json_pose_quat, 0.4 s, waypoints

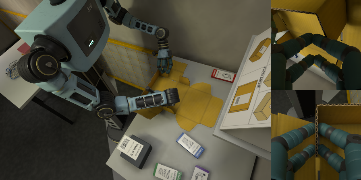R 283 -35 49, -67 18 -72, 27 96 0, 0, tips 18 -6 130, 19 8 130, -19 8 131, -19 -6 131. L 350 157 84, 17 -64 -75, 45 73 -52, 0, tips 18 1 129, 19 -10 130, -19 -8 130, -19 3 130. Base. Camera 515 -429 854, -34 46 -82, 93 29 -22
{"right": {"position": [0.283, -0.035, 0.049], "rotation": [0.371, -0.125, -0.919, -0.050], "gripper": 0.000, "thumb": [0.018, -0.006, 0.130], "index": [0.019, 0.008, 0.130], "middle": [-0.019, 0.008, 0.131], "ring": [-0.019, -0.006, 0.131]}, "left": {"position": [0.350, 0.157, 0.084], "rotation": [0.159, 0.190, 0.915, -0.318], "gripper": 0.000, "thumb": [0.018, 0.001, 0.129], "index": [0.019, -0.010, 0.130], "middle": [-0.019, -0.008, 0.130], "ring": [-0.019, 0.003, 0.130]}, "base": [0.000, 0.000, 0.000]}

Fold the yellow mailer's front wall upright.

{"right": {"position": [0.284, -0.035, 0.049], "rotation": [0.373, -0.125, -0.918, -0.050], "gripper": 0.027, "thumb": [0.018, -0.024, 0.131], "index": [0.019, 0.024, 0.131], "middle": [-0.019, 0.025, 0.131], "ring": [-0.019, -0.024, 0.131]}, "left": {"position": [0.350, 0.157, 0.081], "rotation": [0.160, 0.189, 0.915, -0.319], "thumb": [0.019, -0.005, 0.123], "index": [0.019, 0.010, 0.119], "middle": [-0.019, 0.010, 0.120], "ring": [-0.019, -0.014, 0.119]}}
